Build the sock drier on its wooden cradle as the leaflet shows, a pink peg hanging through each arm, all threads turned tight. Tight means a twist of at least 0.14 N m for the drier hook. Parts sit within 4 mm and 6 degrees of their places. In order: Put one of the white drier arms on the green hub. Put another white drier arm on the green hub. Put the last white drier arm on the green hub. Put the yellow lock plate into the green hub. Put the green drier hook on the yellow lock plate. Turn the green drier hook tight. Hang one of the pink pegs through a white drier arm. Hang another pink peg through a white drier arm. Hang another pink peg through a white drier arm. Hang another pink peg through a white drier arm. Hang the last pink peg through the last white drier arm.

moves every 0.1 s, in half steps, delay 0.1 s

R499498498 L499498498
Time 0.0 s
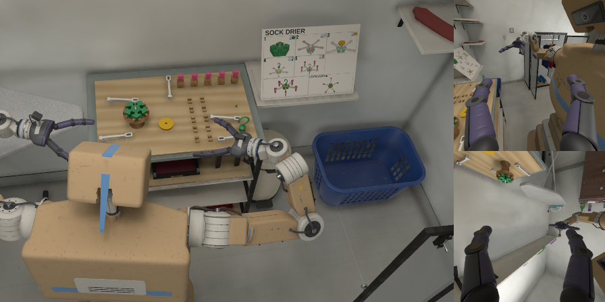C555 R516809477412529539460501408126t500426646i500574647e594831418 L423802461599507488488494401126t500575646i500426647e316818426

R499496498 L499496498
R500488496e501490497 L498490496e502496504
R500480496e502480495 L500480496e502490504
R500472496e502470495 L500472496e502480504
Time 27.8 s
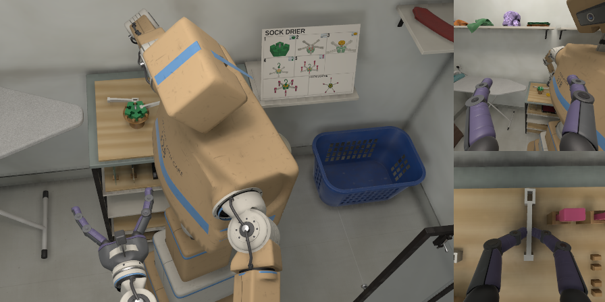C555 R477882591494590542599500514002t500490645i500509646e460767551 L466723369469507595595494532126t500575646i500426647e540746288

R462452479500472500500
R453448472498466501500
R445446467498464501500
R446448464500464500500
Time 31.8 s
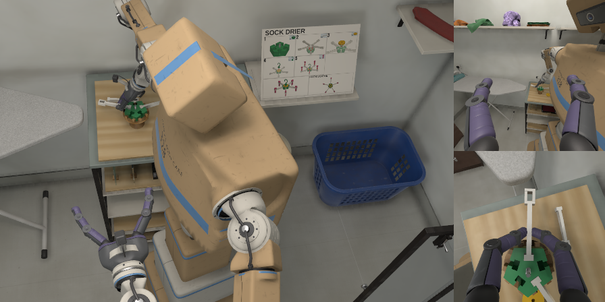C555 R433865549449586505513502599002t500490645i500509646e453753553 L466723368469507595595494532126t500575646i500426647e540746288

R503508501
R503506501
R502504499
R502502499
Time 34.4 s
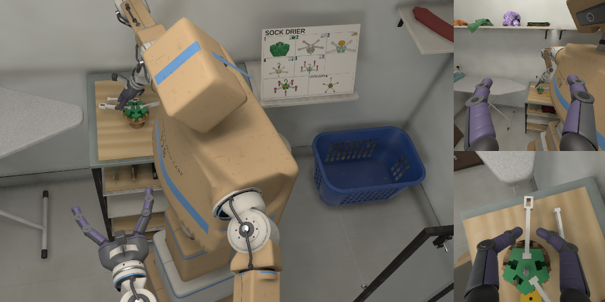C555 R432862551451587505511501599023t500480645i500520646e452748554 L466723368469507595595494532126t500575646i500426647e540746288

R484528584500478478500
R490558579502480481500
R496568563502486486500
R499560543503490492500
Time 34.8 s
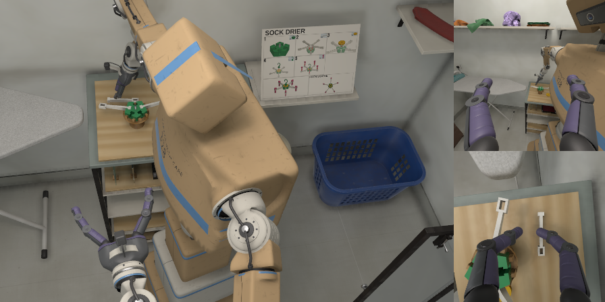C555 R429868568464593497494501600023t500481645i500520646e452751553 L466723369469507595595494532126t500575646i500426647e540746288

R502544526
R504526512502498499500
R504508503
hold
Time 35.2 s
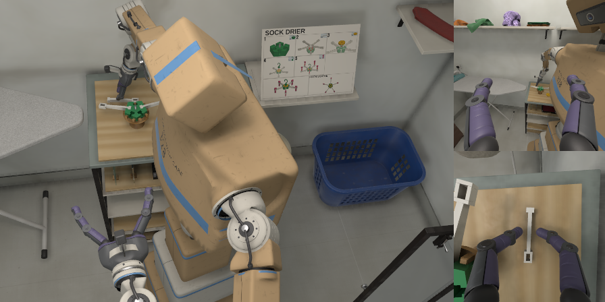C555 R429876573467594496491501600023t500481645i500520646e454759552 L466723369469507595595494532126t500575646i500426647e540746288

hold
R502508499
R504520498
R504526500
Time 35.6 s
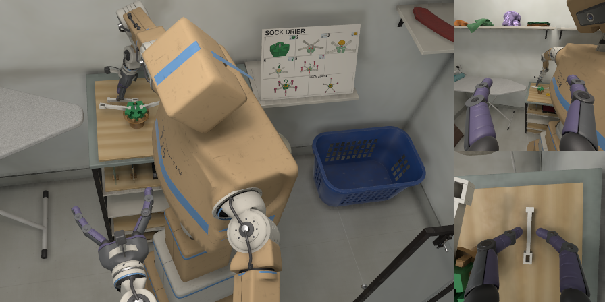C555 R429879573467594497491500600023t500481645i500520646e454762551 L466723369469507595595494532126t500575646i500426647e540746288

R503524501503502501500
R502520499
R502514499
R503506501500500500500
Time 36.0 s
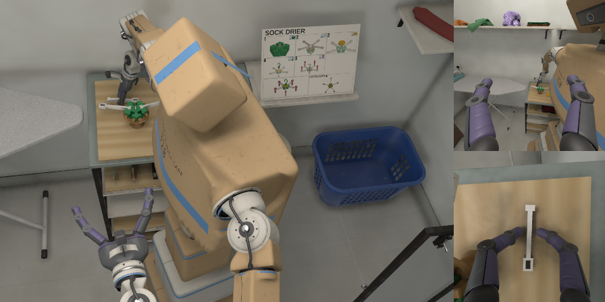C555 R428883573467594498491499600023t500481645i500520646e456768549 L466723369469507595595494532126t500575646i500426647e540746288

hold
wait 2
R502498499t500504500i500495500
hold
hold
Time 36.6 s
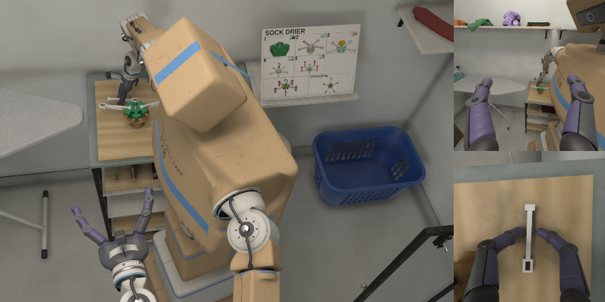C555 R429884573467594498491500600021t500481645i500519646e456768549 L466723369469507595595494532126t500575646i500426647e540746288

Rt500504500i500495500
Ri500495500
Rt500504500i500495500
Rt500504501i500495500
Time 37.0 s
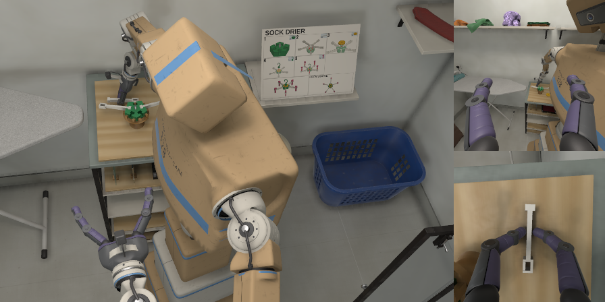C555 R429884573467594498491500600010t500487645i500513647e456768549 L466723369469507595595494532126t500575646i500426647e540746288

Ri500495500
Rt500502499i500495498
Rt500507495i500486493
Rt500513492i500479488
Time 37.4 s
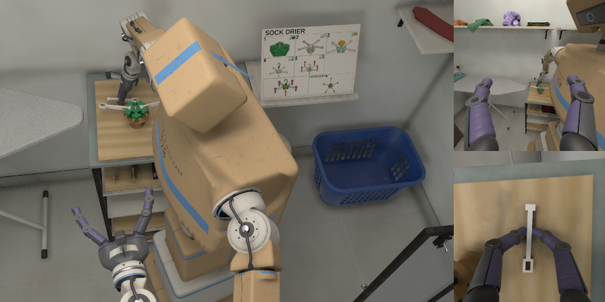C555 R429884573467594498491500600005t500489647i500510647e456768549 L466723368469507595595494532126t500575646i500426647e540746288

Rt500515492i500478488
R504488498t500510496i500486493
R504470498500502500500t500505499i500492497
R507450496500508500500t500505498
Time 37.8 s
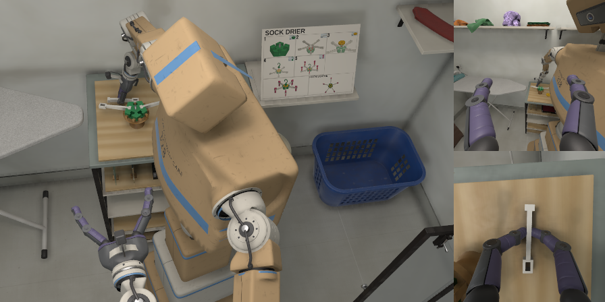C555 R429883573467594498492500600003t500489645i500508646e455765550 L466723369469507595595494532126t500575646i500426647e540746288

R516432492500516500500
R527418482500524500500t500507497i500490496
R539412471498528501500t500509496i500488494
R548414462498532501500t500510496i500486493
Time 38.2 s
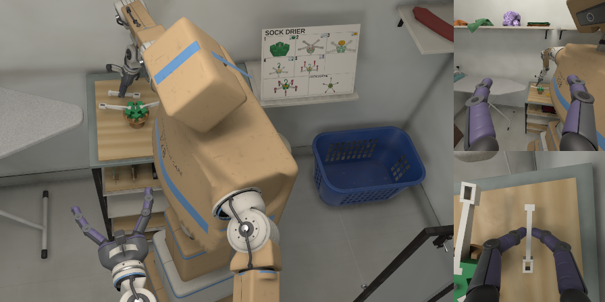C555 R432871571467595502502499600003t500489645i500509646e452751553 L466723369469507595595494532126t500575646i500426647e540746288

R556420456498534501500t500511495i500483492
R560432450498534501500t500513494i500481490
R563442444497536499500t500514493i500479489
R564458436497536499500
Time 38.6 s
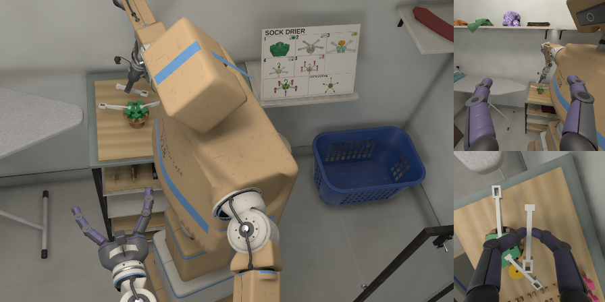C555 R444853561469594510529499596002t500490645i500509646e450733554 L466723369469507595595494532126t500575646i500426647e540746288

R563474435498536501500t500514493
R560492432498536501500
R555510427500536500500
R544528431500532500500
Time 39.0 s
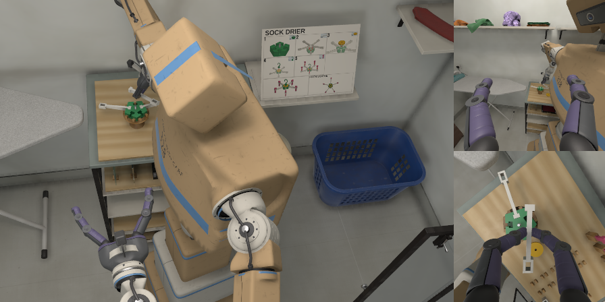C555 R455849549472595516550500587002t500490645i500509646e451735555 L466723368469507595595494532126t500575646i500426647e540746288

R530542440500526500500t500513494i500481490
R514544457498520501500t500511495i500483492
R503534474501512502500t500506498i500490496
R500520487500506500500i500491496
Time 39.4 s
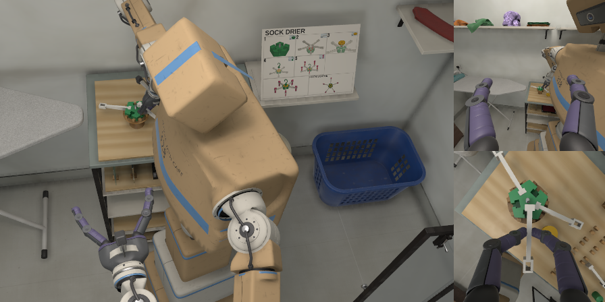C555 R461857537475595521566500575002t500490645i500509646e453750554 L466723368469507595595494532126t500575646i500426647e540746288

Rt500506498
Ri500491496
R503498501
hold
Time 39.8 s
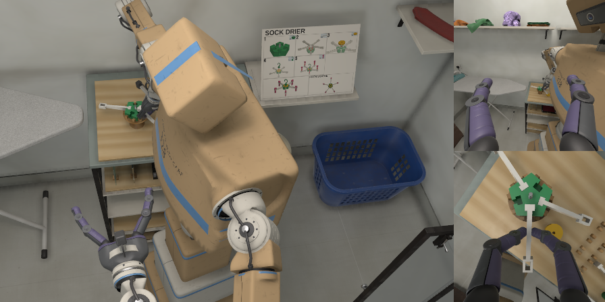C555 R461859536476595522568500573003t500489645i500509646e454753554 L466723368469507595595494532126t500575646i500426647e540746288

R502502499499500498500
R500506500496500493500
R500506504497502490500
R502506504t500507497i500490496
R503504501498500496500t500509496i500487494
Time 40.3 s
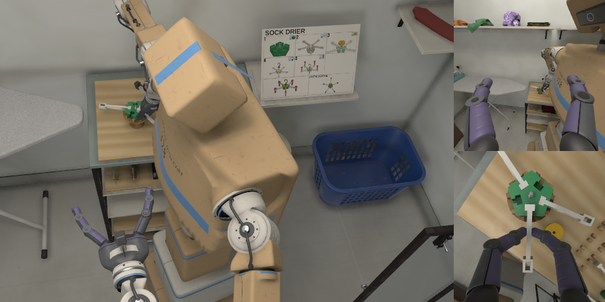C555 R461861536480596521568499573003t500489645i500509646e452751554 L466723368469507595595494532126t500575646i500426647e540746288

R503504501496500497500t500507497i500490496
R501502502i500491496
R502502499499500498500
R504502498499500498500
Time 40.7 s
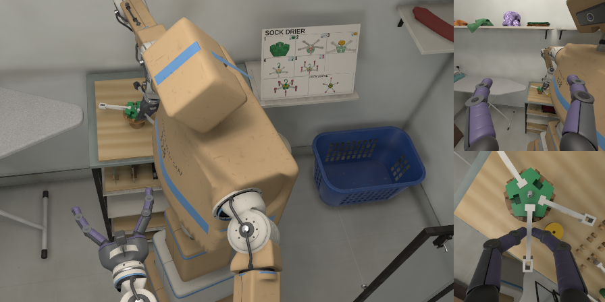C555 R461862536482596520569498573003t500489645i500509646e452750554 L466723368469507595595494532126t500575646i500426647e540746288

R504502500498500496500
R504502500496500497500
R502504504496500497500
R502506504
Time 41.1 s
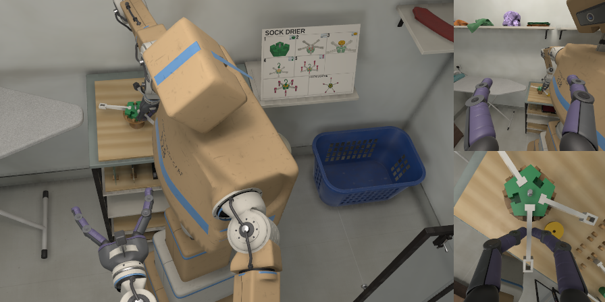C555 R461863536483597518568498573003t500489645i500509646e451749553 L466723368469507595595494532126t500575646i500426647e540746288

R500508500499500498500
R501510497
R502510499
R503506501
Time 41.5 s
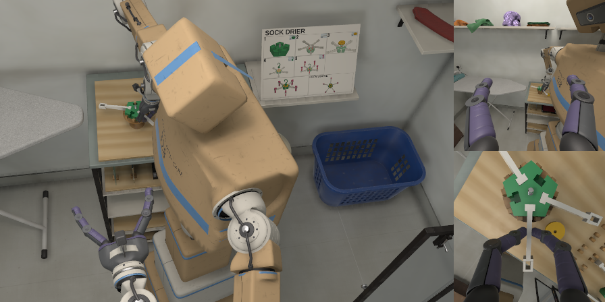C555 R461865536485597517568498573003t500489645i500509646e451750553 L466723368469507595595494532126t500575646i500426647e540746288

R503502501
hold
hold
Rt500505498i500493497
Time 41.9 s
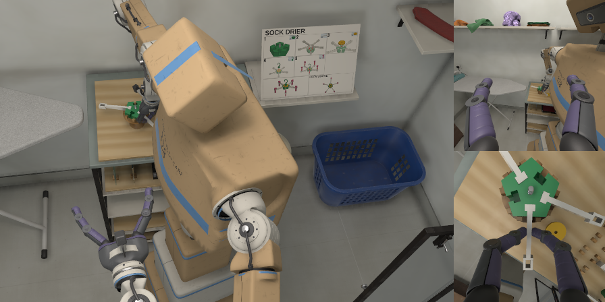C555 R461867536485597517568498573003t500489645i500509646e451751553 L466723368469507595595494532126t500575646i500426647e540746288

Rt500502499i500498499
Rt500499500i500501500
Rt500497500i500503500
Rt500495500i500505500
Rt500492500i500509500
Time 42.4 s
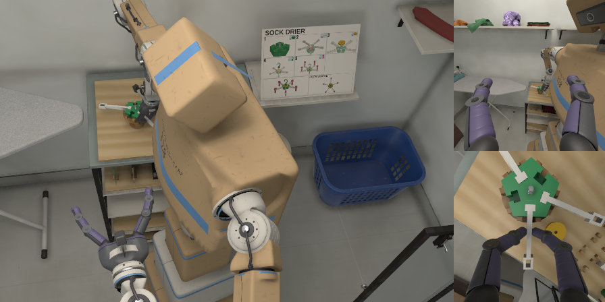C555 R461867536485597517568498573007t500488645i500511646e451751553 L466723368469507595595494532126t500575646i500426647e540746288

Rt500494500i500507500
hold
R502496499
R502484499500502500500
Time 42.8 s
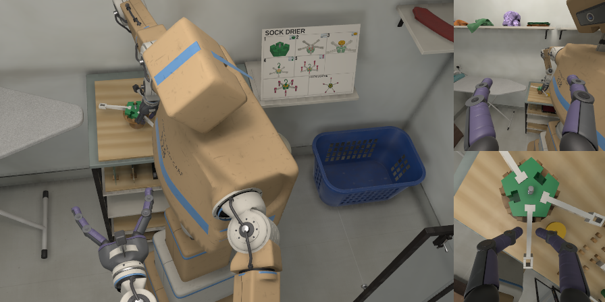C555 R461867536485597517568498573022t500480645i500519646e451751553 L466723368469507595595494532126t500575646i500426647e540746288

R503472501500506500500
R507468501501516502500
R513472500501528502500
R521476498501534502500
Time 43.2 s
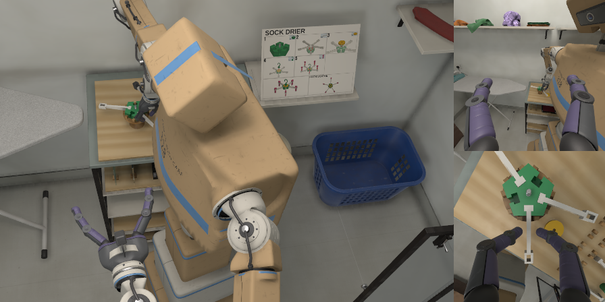C555 R461862536485597518572498569023t500480645i500519646e451748554 L466723368469507595595494532126t500575646i500426647e540746288

R526478498501536502500
R530480498501538502500
R536482500501538502500
R540486500501538502500
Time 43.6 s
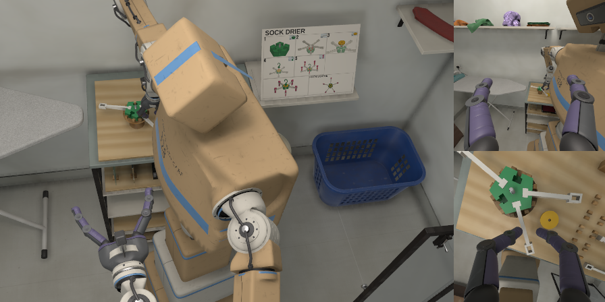C555 R466858536489597522588499548023t500480645i500519646e451746554 L466723368469507595595494532126t500575646i500426647e540746288

R542490499503538501500
R544492498503538501500
R547494499502536499500
R547496499500536500500
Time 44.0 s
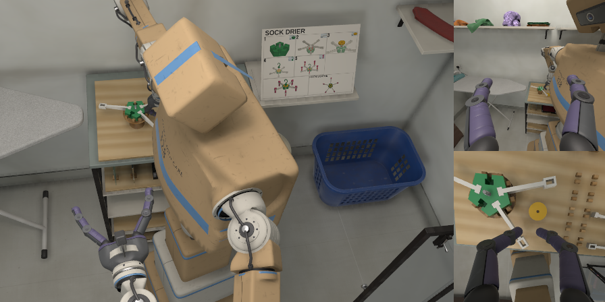C555 R475856536496597526598499519023t500480645i500519646e452748554 L466723368469507595595494532126t500575646i500426647e540746288

R551498499501538502500
R552500501503538501500e503524496
R555502502502538499500
R554506500502538499500
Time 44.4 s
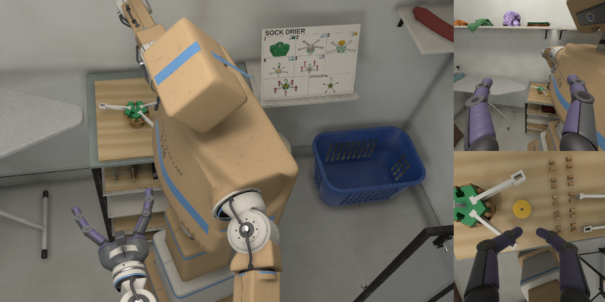C555 R484856536502596527600499496023t500480645i500519646e453751554 L466723368469507595595494532126t500575646i500426647e540746288

R558506500502538499500
R559508502503538501500
R559510502503536501500
R561514501502538499500
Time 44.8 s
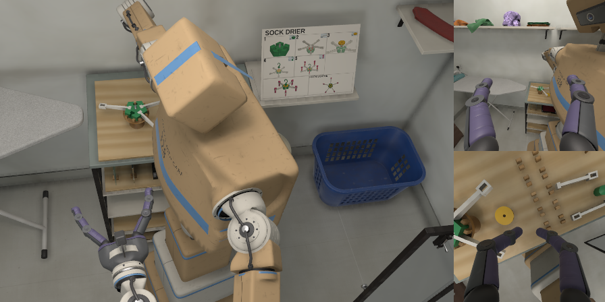C555 R497858536510596526594500465023t500480645i500519646e456758553 L466723368469507595595494532126t500575646i500426647e540746288

R561514501502538499500
R562516503502536499500
R564518502502536499500
R564520502501536497500
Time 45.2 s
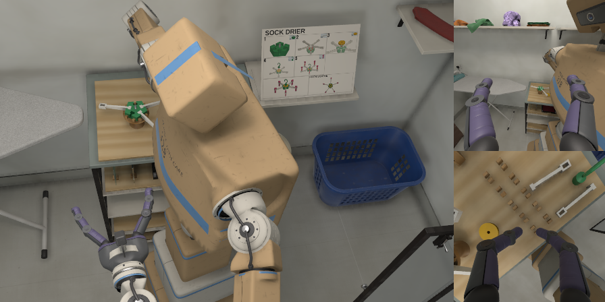C555 R508861536516596524583500444023t500480645i500519646e459763552 L466723368469507595595494532126t500575646i500426647e540746288

R566520503501538497500
R566522503502538499500
R568524502502538499500
R568526502499538498500
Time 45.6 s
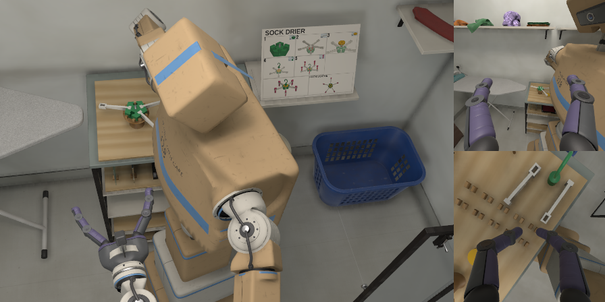C555 R522866536523595520565500424023t500480645i500519646e465769551 L466723368469507595595494532126t500575646i500426647e540746288

R565526501499536498500
R565526501501536497500
R565528501501536497500
R555524499502534499500
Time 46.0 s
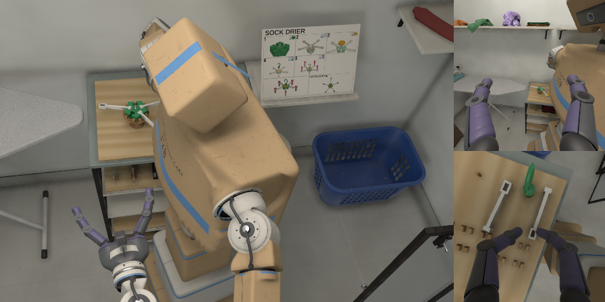C555 R536872536528595513542500409023t500480645i500519646e473775549 L466723368469507595595494532126t500575646i500426647e540746288

R546518497502528499500
R530512498502520499500
R520506499499512498500
R508502498
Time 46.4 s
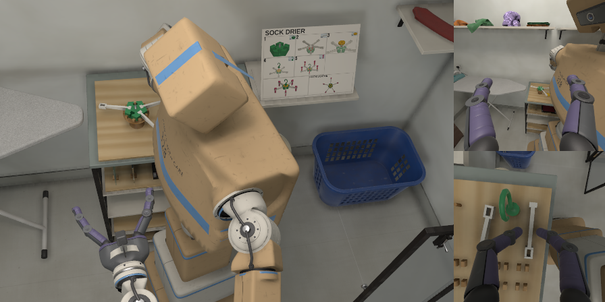C555 R545877536531595508523501403023t500480645i500519646e480778547 L466723368469507595595494532126t500575646i500426647e540746288

Re496506496
hold
hold
R500508500502502499500
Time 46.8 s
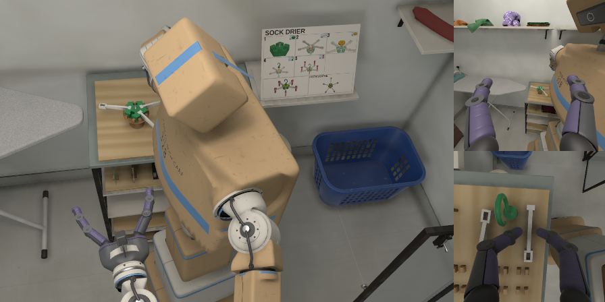C555 R546877536532595506520500402023t500480645i500519646e480779547 L466723368469507595595494532126t500575646i500426647e540746288

R497520499
R499526498
R499526498
R500520500
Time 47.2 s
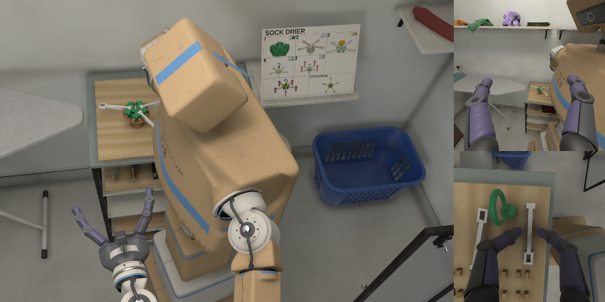C555 R546881535532595507519500402023t500480645i500519646e480781545 L466723368469507595595494532126t500575646i500426647e540746288

R500514500
R500508500
hold
hold
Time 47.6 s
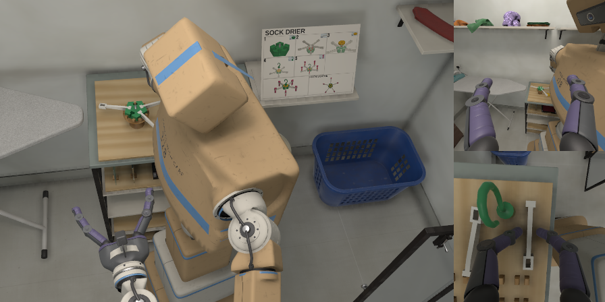C555 R546884535532594507519500402023t500480645i500519646e481783544 L466723368469507595595494532126t500575646i500426647e540746288

hold
Rt500500501
hold
R499500503
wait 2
Rt500499500
hold
Rt500505500i500496500
hold
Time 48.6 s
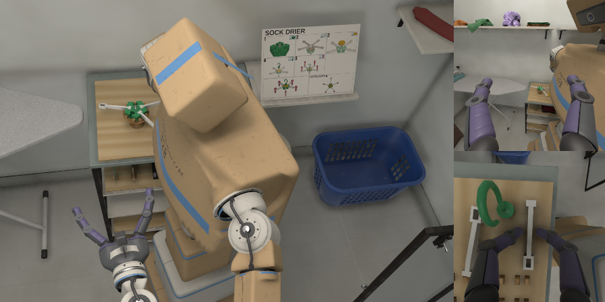C555 R546884535532594507519500402022t500481646i500519646e481783544 L466723368469507595595494532126t500575646i500426647e540746288

Ri500496500
Rt500505500i500496500
Rt500505500i500496500
Rt500505500i500496500
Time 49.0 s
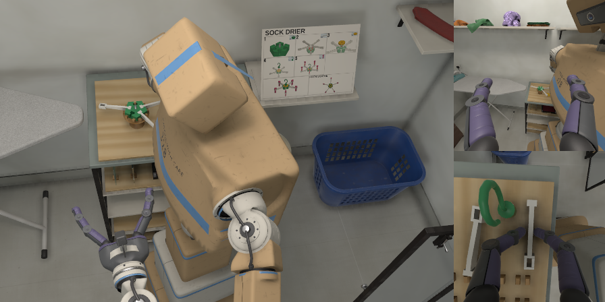C555 R546884536532594507520501402011t500486646i500514646e481782544 L466723368469507595595494532126t500575646i500426647e540746288

Rt500505500i500495500
Rt500505500i500495500
Rt500503499i500497499
Rt500509495i500488494
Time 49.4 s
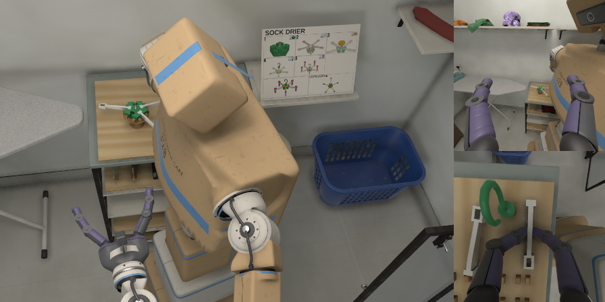C555 R546884536532594507520501402005t500490647i500511647e481782544 L466723368469507595595494532126t500575646i500426647e540746288

Rt500514492i500480489
Rt500516492i500477488
R500498500t500510495i500485493
R497484499t500508496i500487494
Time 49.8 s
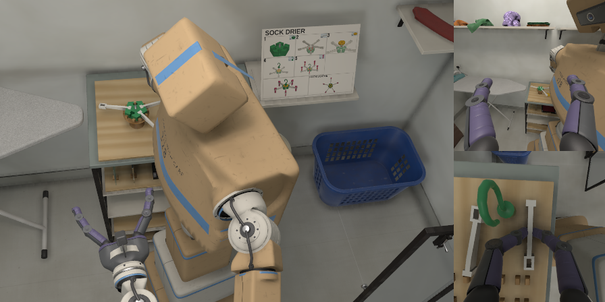C555 R546884536532594507519501402002t500491645i500510646e481783544 L466723368469507595595494532126t500575646i500426647e540746288

R488468499t500507497i500490495
R465456497t500506497i500491496
R437450496
R419448494500494500500t500508497i500488495
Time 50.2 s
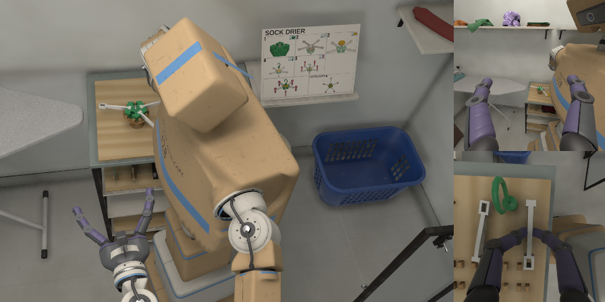C555 R538876535532594507520501402003t500491645i500511646e474776548 L466723368468507595595494532126t500575646i500426647e540746288

R411448491498488501500t500510496i500486494
R403448490498482501500t500511495i500483492
R405452489500478500500t500513494i500481491
R403454490500476500500t500514493i500479489
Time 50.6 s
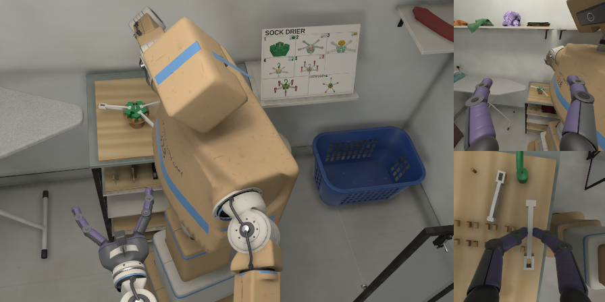C555 R521867533531595510529501404003t500491645i500510646e463767552 L466723368468507595595494532126t500575646i500426647e540746288

R402458491500474500500t500515493i500478489
R402462491500472500500
R399466490500470500500
R397470491500468500500
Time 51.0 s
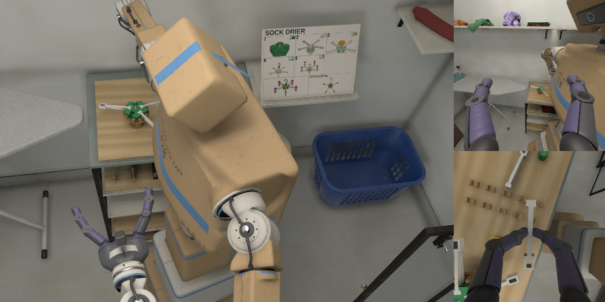C555 R498858531528595516549500413002t500492645i500510646e451751553 L466723368468507595595494532126t500575646i500426647e540746288

R396474494500466500500
R394478495502464499500
R394484498502464499500
R394494499503464501500
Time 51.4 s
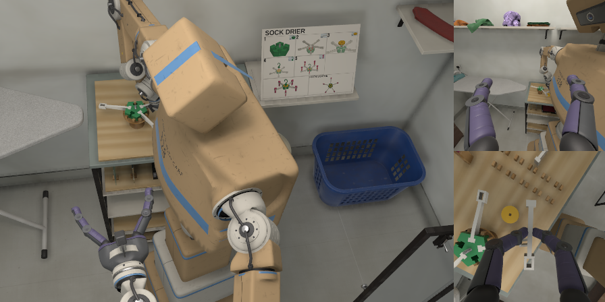C555 R476853529523595522569500428002t500492645i500510646e447747552 L466723368469507595595494532126t500575646i500426647e540746288

R393502500503462501500
R395512501503462501500
R399518504503464501500
R415520505503472501500
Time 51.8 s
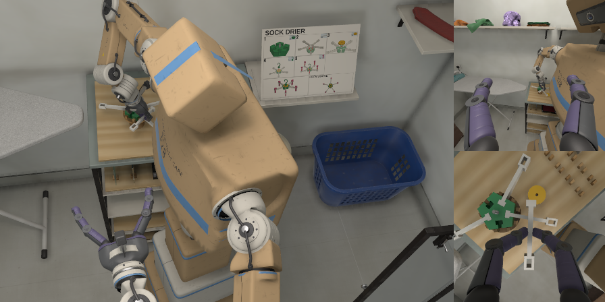C555 R453855530517595528585500448002t500492645i500510646e443752549 L466723368469507595595494532126t500575646i500426647e540746288

R428520505501478502500
R453516504500486500500
R469510505500492500500t500509496i500485493
R487502502501496502500t500508496i500487494
